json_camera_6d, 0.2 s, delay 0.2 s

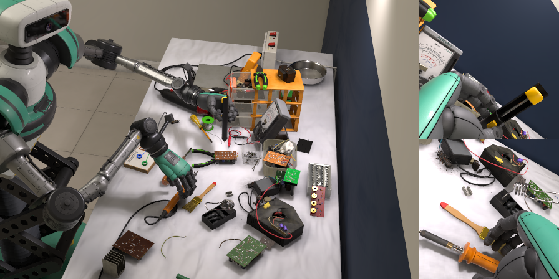R -88 140 1732, 1 76 65, 86 33 -39, 42, tips 15 19 124, 21 75 125, 4 76 125, -12 76 121, -27 78 109. L 49 -70 1820, 22 66 -72, -98 13 -17, 14, tips 15 -30 125, 23 -59 125, 6 -60 125, -10 -43 56, -22 -42 50. Base. Camera 1181, 4 -80 -59
{"right": {"position": [-0.088, 0.140, 1.732], "rotation": [0.512, -0.565, 0.647, 0.859, 0.331, -0.391], "gripper": 0.042, "thumb": [0.015, 0.019, 0.124], "index": [0.021, 0.075, 0.125], "middle": [0.004, 0.076, 0.125], "ring": [-0.012, 0.076, 0.121], "little": [-0.027, 0.078, 0.109]}, "left": {"position": [0.049, -0.070, 1.820], "rotation": [0.019, -0.741, -0.671, -0.976, 0.133, -0.175], "gripper": 0.014, "thumb": [0.015, -0.030, 0.125], "index": [0.023, -0.059, 0.125], "middle": [0.006, -0.060, 0.125], "ring": [-0.010, -0.043, 0.056], "little": [-0.022, -0.042, 0.050]}, "base": [0.000, 0.000, 0.000]}

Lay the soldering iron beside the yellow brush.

{"right": {"position": [-0.086, 0.152, 1.742], "rotation": [0.442, -0.581, 0.683, 0.897, 0.290, -0.334], "gripper": 0.036, "thumb": [0.015, 0.023, 0.124], "index": [0.021, 0.072, 0.125], "middle": [0.004, 0.074, 0.125], "ring": [-0.012, 0.072, 0.121], "little": [-0.027, 0.074, 0.109]}, "left": {"position": [0.049, -0.070, 1.820], "rotation": [0.019, -0.741, -0.671, -0.976, 0.133, -0.175], "gripper": 0.000, "thumb": [0.015, -0.041, 0.122], "index": [0.023, -0.054, 0.124], "middle": [0.006, -0.054, 0.123], "ring": [-0.010, -0.043, 0.055], "little": [-0.021, -0.042, 0.050]}, "base": [0.000, 0.000, 0.000]}
